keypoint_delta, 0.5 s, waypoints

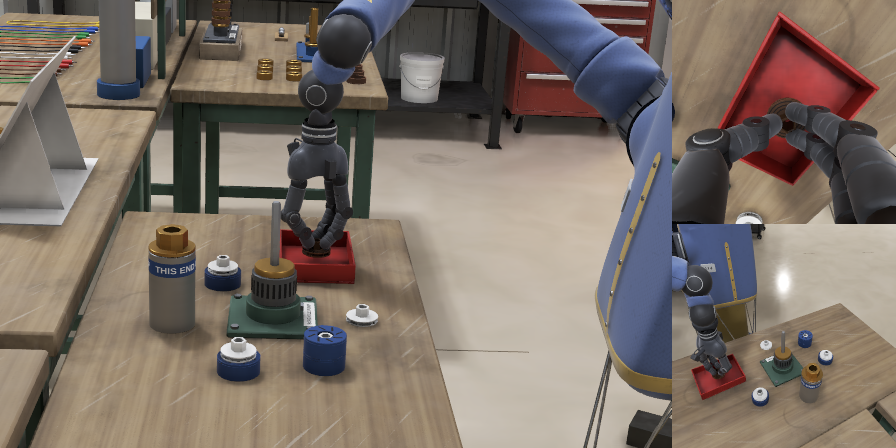R -5 694 1859, 0 100 0, 85 0 53, 3, tips 0 -14 176, 15 11 178, -15 13 178. Camera 750, 2 34 94, 100 -5 0

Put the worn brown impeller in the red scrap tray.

R501522500503499503495499498t500527485i500477489m500477489
